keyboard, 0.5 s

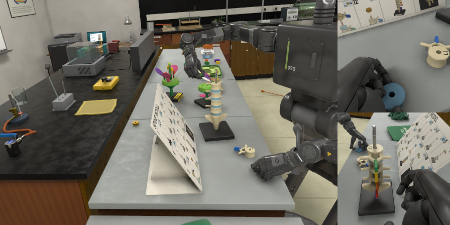R 145 408 1322, 47 86 -17, -34 0 -94, 31, tips 16 15 107, 16 79 108, 6 44 74, -10 40 66, -22 39 59. L 325 639 844, 5 87 50, 100 0 -9, 25, tips 16 -19 106, 16 -74 108, 6 -44 74, -10 -40 66, -21 -39 59. Base. Camera 638, -3 40 91, 100 7 0

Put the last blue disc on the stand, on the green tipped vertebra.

L> a9 r52 w11 e1 x17 thumb 1 -6 -1 index 1 6 -2 middle 0 0 -4 ring 0 0 -5 little 0 0 -4
